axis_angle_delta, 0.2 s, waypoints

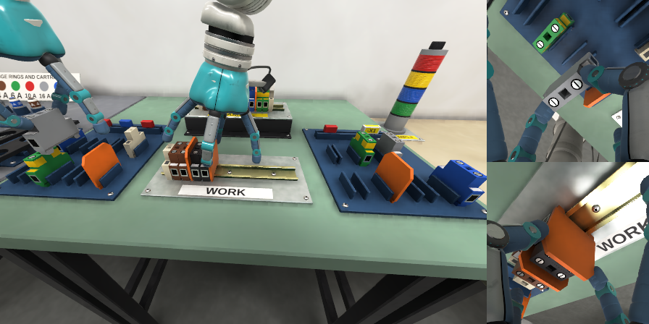R 409 95 50, -2 23 -97, -100 -6 1, 51, tips 0 -30 122, 75 0 122, 0 35 123, -75 0 122. L 361 314 115, -2 24 -97, 100 6 -1, 33, tips 0 22 121, 80 0 120, 0 -24 122, -78 0 121. Base. Head 7 36. Camera 164 12 205, 80 10 -59, 13 -99 0

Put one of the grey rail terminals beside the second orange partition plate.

right position: 0.0 0.0 0.3; rotation: 0.22 -0.78 0.59 0.7; gripper: 3.8; thumb: 0.0 0.3 -0.1; index: 0.1 0.0 0.0; middle: 0.0 -0.5 -0.1; ring: -0.1 0.0 0.0
left position: 0.0 0.0 0.0; gripper: 1.8; thumb: 0.0 -3.2 -2.3; index: -0.1 0.0 0.0; middle: 0.0 4.4 -3.7; ring: 0.1 0.0 0.1
base: 0.0 0.0 0.0
